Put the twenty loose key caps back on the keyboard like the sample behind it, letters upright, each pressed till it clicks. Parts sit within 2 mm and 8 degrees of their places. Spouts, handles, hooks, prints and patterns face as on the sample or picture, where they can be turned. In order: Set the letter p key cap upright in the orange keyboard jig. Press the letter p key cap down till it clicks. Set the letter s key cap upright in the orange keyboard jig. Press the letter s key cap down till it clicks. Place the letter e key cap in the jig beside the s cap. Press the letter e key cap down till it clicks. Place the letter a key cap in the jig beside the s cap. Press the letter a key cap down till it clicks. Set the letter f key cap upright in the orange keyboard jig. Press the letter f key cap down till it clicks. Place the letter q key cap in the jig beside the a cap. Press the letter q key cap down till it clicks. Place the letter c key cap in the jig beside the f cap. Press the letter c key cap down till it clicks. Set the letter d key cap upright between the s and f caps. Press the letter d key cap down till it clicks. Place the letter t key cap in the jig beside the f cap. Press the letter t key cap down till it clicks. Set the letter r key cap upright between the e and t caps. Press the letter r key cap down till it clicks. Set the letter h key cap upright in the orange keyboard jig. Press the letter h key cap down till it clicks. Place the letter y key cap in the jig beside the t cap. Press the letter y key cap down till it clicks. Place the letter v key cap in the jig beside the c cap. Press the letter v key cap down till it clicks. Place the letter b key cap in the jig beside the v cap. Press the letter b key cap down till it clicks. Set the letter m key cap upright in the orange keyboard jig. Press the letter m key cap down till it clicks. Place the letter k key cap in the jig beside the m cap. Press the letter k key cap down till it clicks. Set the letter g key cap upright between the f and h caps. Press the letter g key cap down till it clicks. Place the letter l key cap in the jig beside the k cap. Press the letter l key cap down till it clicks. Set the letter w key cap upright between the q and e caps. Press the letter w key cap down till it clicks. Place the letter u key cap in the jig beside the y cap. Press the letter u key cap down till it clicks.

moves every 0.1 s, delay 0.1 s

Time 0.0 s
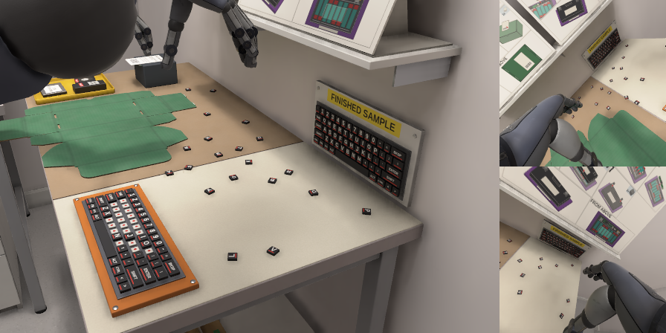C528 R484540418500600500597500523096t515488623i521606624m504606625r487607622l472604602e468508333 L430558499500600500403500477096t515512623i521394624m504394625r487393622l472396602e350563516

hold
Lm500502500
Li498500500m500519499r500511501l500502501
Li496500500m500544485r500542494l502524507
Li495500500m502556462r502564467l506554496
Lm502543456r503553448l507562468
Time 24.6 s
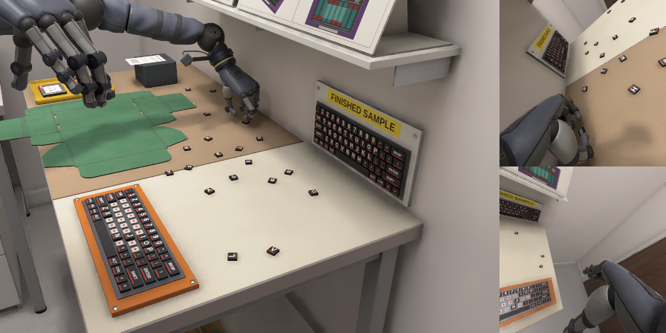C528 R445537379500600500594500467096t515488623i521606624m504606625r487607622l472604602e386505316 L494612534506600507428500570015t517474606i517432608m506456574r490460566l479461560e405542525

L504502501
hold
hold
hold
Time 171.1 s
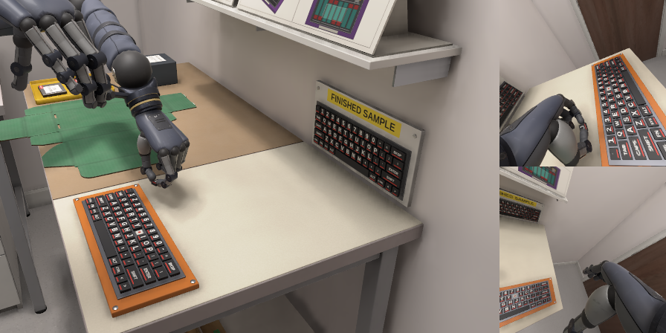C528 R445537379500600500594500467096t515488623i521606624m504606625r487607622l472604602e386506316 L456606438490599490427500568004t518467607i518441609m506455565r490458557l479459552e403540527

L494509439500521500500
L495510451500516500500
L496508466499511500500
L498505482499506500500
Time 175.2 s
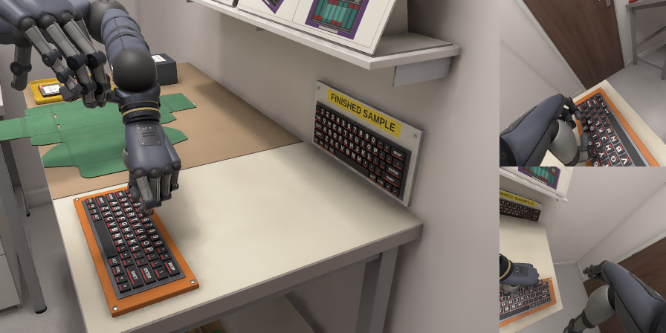C528 R445537379500600500594500467096t515488623i521606624m504606625r487607622l472604602e385506316 L456597405488599493453501588015t517474606i517432607m506456574r490460566l479461560e424544505

hold
hold
hold
hold
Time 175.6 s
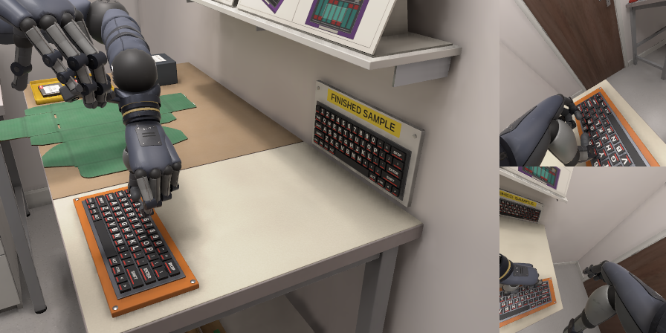C528 R445537379500600500594500467096t515488623i521606624m504606625r487607622l472604602e385506316 L456597405488599493453501588015t517474606i517432607m506456574r490460566l479461560e424544505

hold
hold
hold
hold
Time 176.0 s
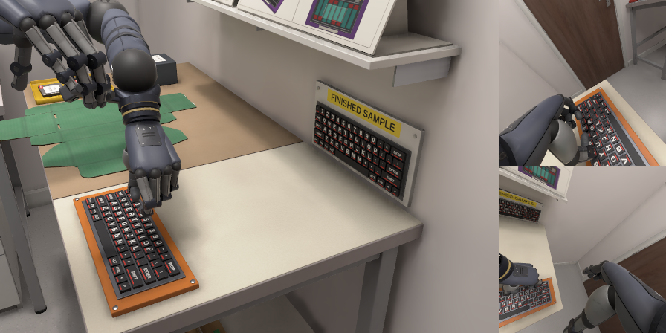C528 R445537379500600500594500467096t515488623i521606624m504606625r487607622l472604602e385506316 L456597404488599493453501588015t517474606i517432607m506456574r490460566l479461560e424544505

done
